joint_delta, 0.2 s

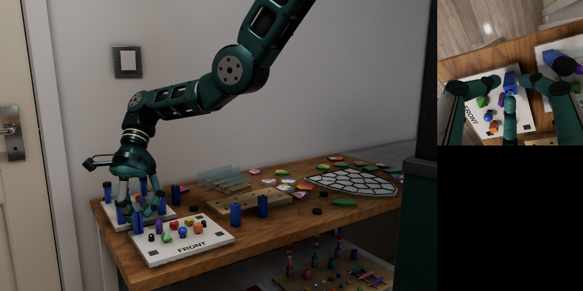R joints -21 29 51 40 -91 72, 454 223 67, -1 2 -100, 57 -82 -2, 31, tips 0 -24 152, 20 12 152, -20 12 152. Torso joints 806. Base. Camera -234 516 381, 77 -60 -22, -62 -78 -3

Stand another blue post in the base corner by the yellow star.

R506481586504454550501t500500500i500500500m499500500
